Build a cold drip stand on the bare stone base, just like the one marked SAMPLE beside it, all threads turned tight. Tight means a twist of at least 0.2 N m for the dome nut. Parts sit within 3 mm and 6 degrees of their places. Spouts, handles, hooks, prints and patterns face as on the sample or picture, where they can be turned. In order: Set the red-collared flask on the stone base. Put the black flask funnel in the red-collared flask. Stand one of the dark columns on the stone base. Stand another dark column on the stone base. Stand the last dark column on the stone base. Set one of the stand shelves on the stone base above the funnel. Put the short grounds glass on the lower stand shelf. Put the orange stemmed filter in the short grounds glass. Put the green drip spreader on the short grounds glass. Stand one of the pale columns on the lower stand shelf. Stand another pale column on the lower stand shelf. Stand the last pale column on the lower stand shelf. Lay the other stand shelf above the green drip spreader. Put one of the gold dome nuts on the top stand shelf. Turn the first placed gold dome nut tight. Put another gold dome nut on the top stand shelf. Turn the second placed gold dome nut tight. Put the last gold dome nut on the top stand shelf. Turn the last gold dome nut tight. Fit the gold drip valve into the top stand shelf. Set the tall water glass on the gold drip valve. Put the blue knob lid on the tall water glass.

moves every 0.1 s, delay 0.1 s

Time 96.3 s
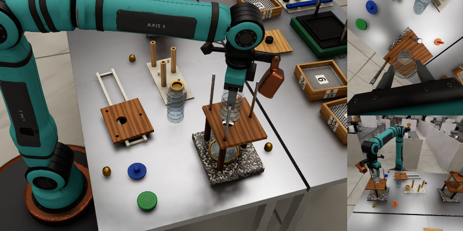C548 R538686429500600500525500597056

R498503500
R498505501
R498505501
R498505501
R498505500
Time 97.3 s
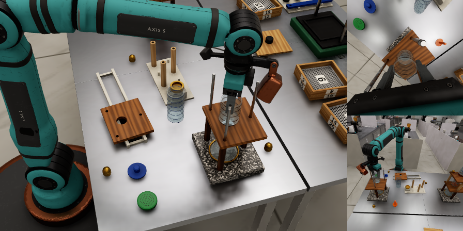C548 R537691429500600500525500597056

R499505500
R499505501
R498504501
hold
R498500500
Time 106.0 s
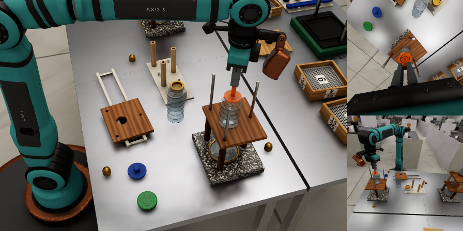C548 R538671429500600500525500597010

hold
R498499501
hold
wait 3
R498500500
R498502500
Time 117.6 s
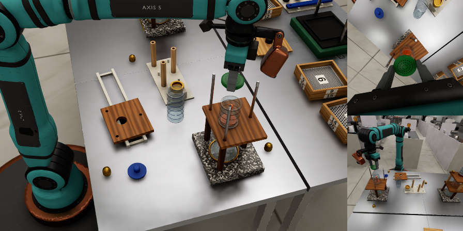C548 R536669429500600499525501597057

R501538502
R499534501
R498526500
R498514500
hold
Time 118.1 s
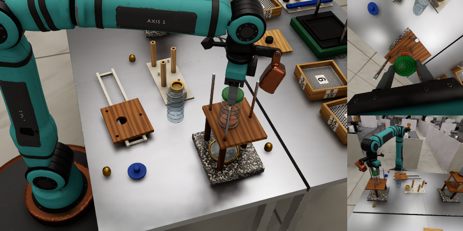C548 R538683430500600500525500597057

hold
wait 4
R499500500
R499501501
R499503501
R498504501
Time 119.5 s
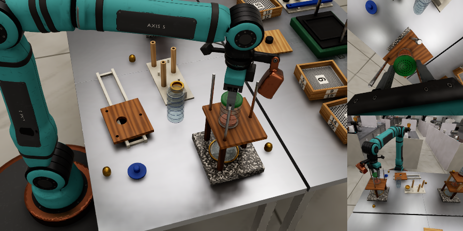C548 R537687430500600500525500597057

R499505500
hold
hold
R498500500
hold
hold
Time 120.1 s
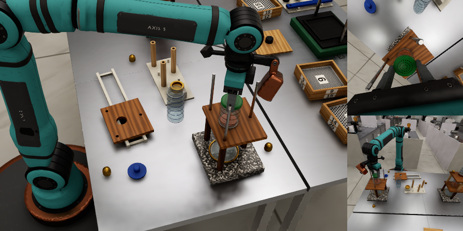C548 R538689430500600500525500597057

hold
R499500500500500500514
hold
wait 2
R498497501
R498491501
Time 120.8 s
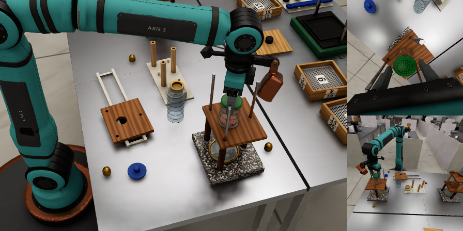C548 R538689429500600500525500597071

R498482501
R499467500
R499455500
R497448502
R494449507500500500467
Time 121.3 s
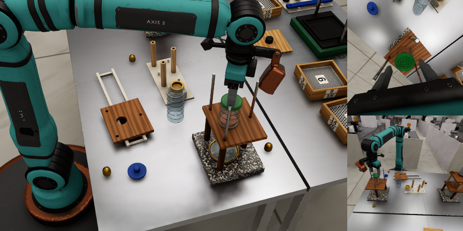C548 R538681430500600500525500597071

R487459519
R479471532
R471486545
R466498553
R463508557
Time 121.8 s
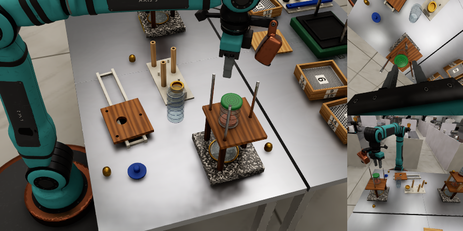C548 R532666438500600500525500597038

R462515558
R462518558
R463521558
R463522558
R463523557
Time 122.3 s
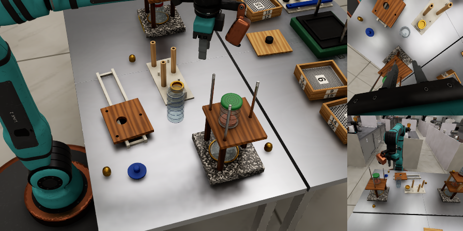C548 R518671462500600499525501597038

R464523557
R464524556
R465527555
R466531554
R467536552
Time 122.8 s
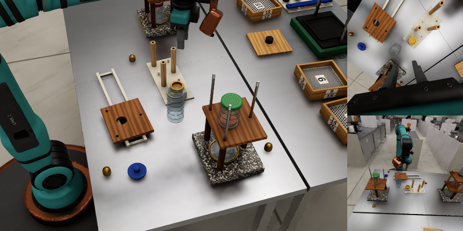C548 R504681485500600499525501597038

R469540549
R472546543
R476550536
R483550526
R489546518
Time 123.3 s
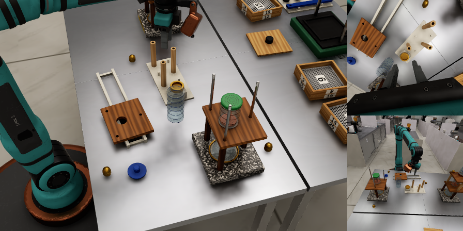C548 R492698505500600499525501597038

R494535509
R496525504
R498514501
hold
hold
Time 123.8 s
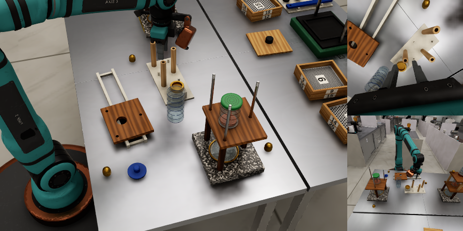C548 R489713509500600500525500597038

hold
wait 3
R499505499
R500513499
R500525499
R500533499
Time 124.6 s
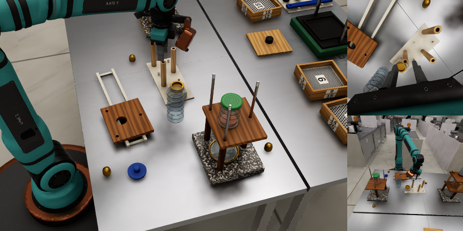C548 R489715509500600500525500597038

R500535500
R499532499
R499524500
R499517499
hold
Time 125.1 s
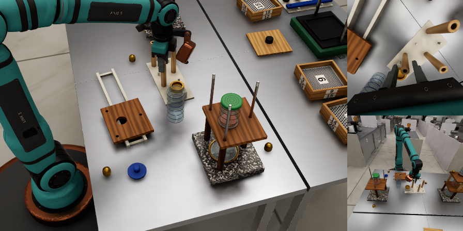C548 R489728509500600500525500597038

hold
hold
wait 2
R499499500500499500471
hold
hold
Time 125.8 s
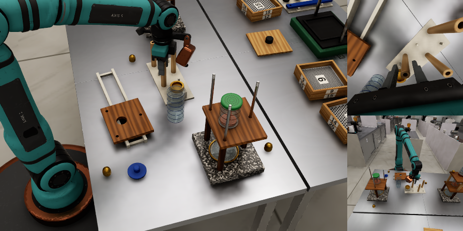C548 R489730509500600500525500597029

hold
R500496499
R500489499
R500478499
R501466498
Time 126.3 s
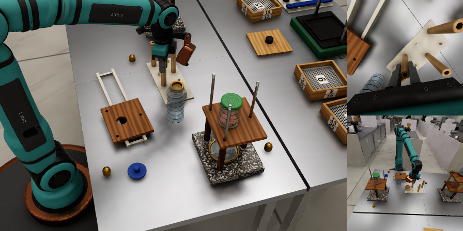C548 R489729509500600500524500597019

R506458492
R514453483
R522452473
R529452465
R532453461
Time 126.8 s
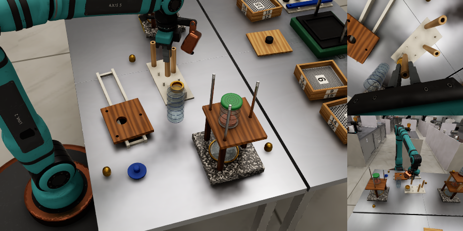C548 R494712504500600500524500597019

R535454459
R536455458
R536455457
R536456457
R536456457
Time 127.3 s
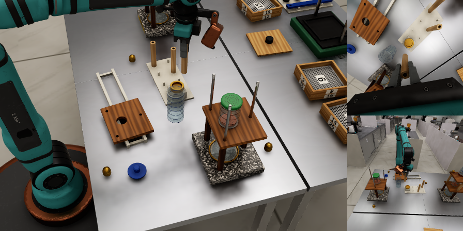C548 R508693487500600500524500597019

R537457457
R537457457
R537457457
R536457457
R536458457
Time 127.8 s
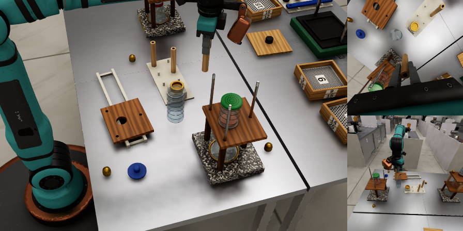C548 R524676469500600500524500597019

R536457457
R537458457
R537458456
R537459456
R536461457
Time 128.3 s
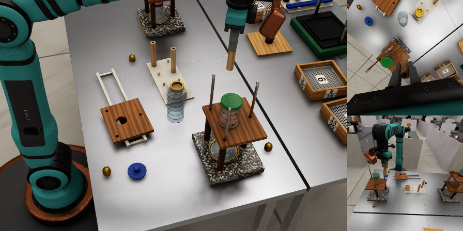C548 R539659451500600500524500597019

R534465460
R530472464
R524482471
R516493479
R509500488
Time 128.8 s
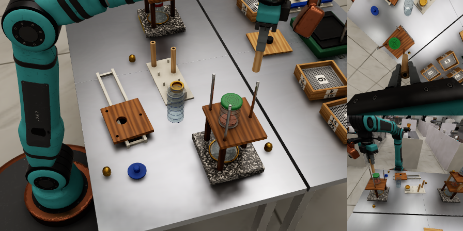C548 R552647436500600500524500597019

hold
hold
hold
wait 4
R499500500
R498501500
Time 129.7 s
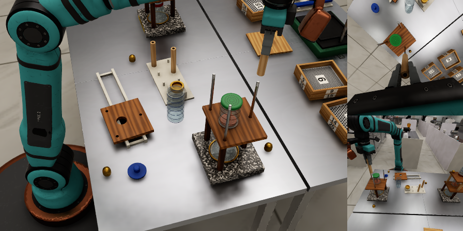C548 R554648434500600500524500597019

R498503500
R498504500
R498505501
R498505501
R498505501
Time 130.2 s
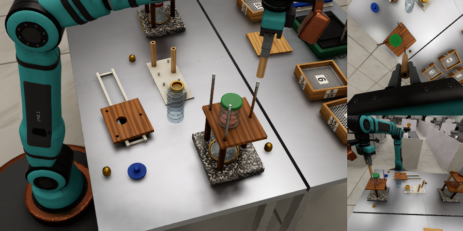C548 R554650434500600500524500597019

R498505500
R499505500
R498505500
R498505500
R498505500
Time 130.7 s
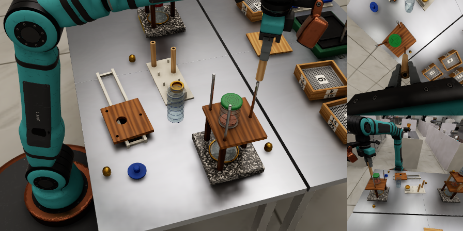C548 R554653434500600500524500597019

R498505500
R499506500
R499505501
R499505501
R498503501
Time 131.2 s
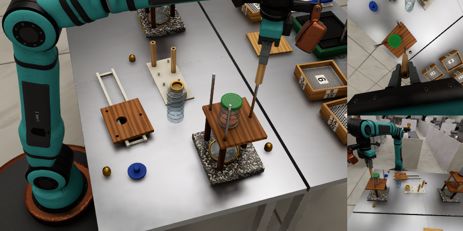C548 R554655434500600500524500597019

hold
R498500500
hold
hold
R498505500
R498513500
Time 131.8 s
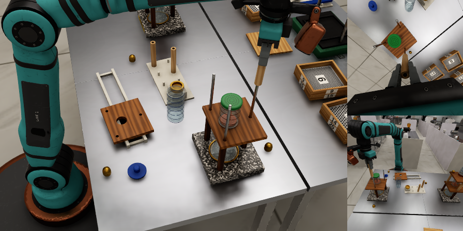C548 R554657434500600500524500597019

R498527500
R499538500
R499548500
R499553501
R499552501
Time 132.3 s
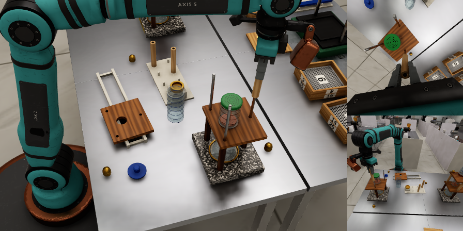C548 R554670434500600500524500597019

R498546501
R498536500
R499526500
R499518500
R499512500
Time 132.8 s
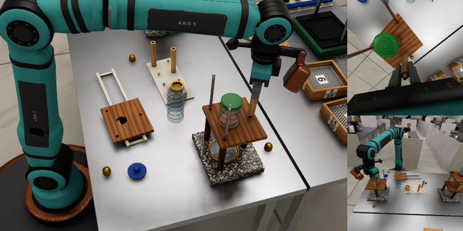C548 R554687434500600500524500597019

R499507500
hold
hold
hold
R499499500500500500515
hold
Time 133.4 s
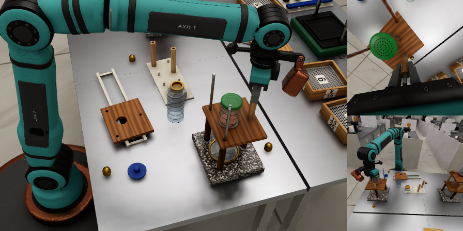C548 R554690434500600500524500597019

hold
hold
R498494501
R498486501
R498473500
R498458500
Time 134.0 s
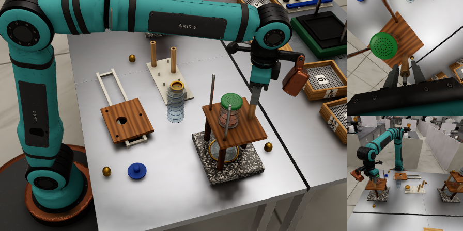C548 R554689434500600500524500597034

R498451501
R497451503
R493462511500500500504
R486478522
R477495536
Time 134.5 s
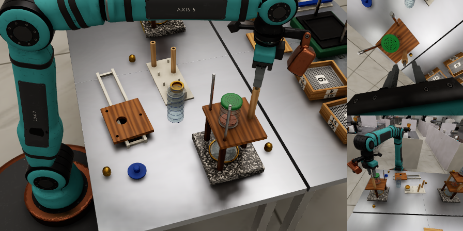C548 R553672435500600500524500597038

R469511548
R465520555
R463526558
R463528559
R463529559
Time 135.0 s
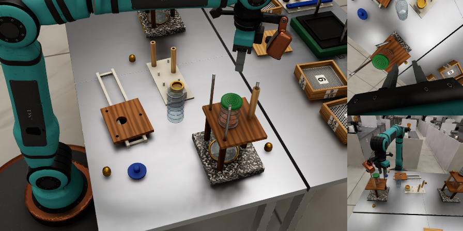C548 R542675454500600499524501597038

R463529560
R463529559
R464528559
R463528559501501500500
R464528560
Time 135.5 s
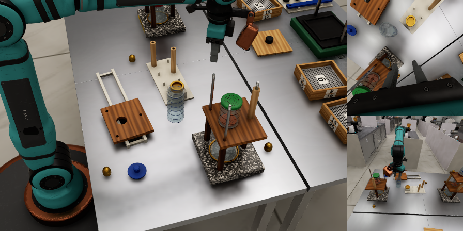C548 R528688478500600499524501597038

R463529560
R463529559501500500500
R464529559
R464528559
R464528559
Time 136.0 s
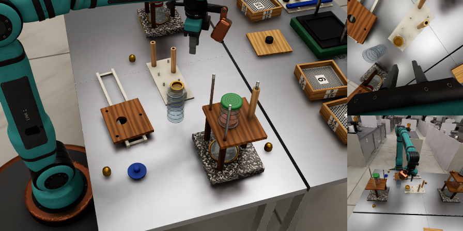C548 R514700502500600499525500597038

R466526555
R470523549
R476519539
R483514528
R489508518
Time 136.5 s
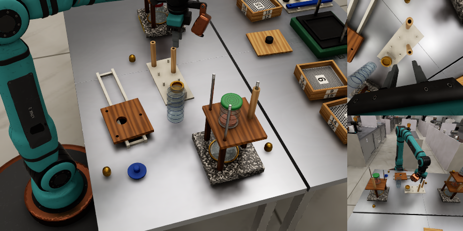C548 R501711524500600500525500597038

hold
R497500503
hold
hold
hold
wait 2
